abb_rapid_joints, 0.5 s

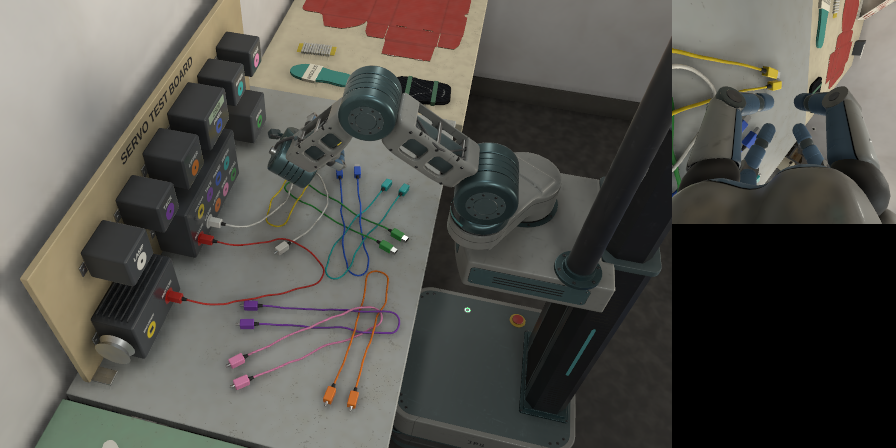R joints -58 55 49 101 62 25 114, 500 -116 901, -10 -81 -58, -75 -32 57, 44, tips 0 -31 157, 31 0 158, 0 31 157, -31 0 158. Torso joints 590. Base. Camera 223 992 1932, 15 -63 -76, -97 -24 1
MoveAbsJ [-58.3,55.4,48.5,101.2,61.7,24.7,114.3], vmax, fine, tool0;
g_MoveTo 43.6;
Set_thumb [0.0,-31.2,157.5];
Set_index [31.3,0.0,157.5];
Set_middle [0.0,31.4,157.3];
Set_ring [-31.3,0.0,157.5];
Set_torso [590.0];
Set_base [0.0,0.0,0.0];

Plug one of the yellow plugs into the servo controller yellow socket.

MoveAbsJ [-54.9,52.3,54.2,96.1,66.7,27.4,115.6], vmax, fine, tool0;
g_MoveTo 43.7;
Set_thumb [0.0,-31.1,157.0];
Set_index [31.7,0.0,157.6];
Set_middle [0.0,31.1,157.4];
Set_ring [-31.6,0.0,157.6];
Set_base [-0.1,0.0,0.0];
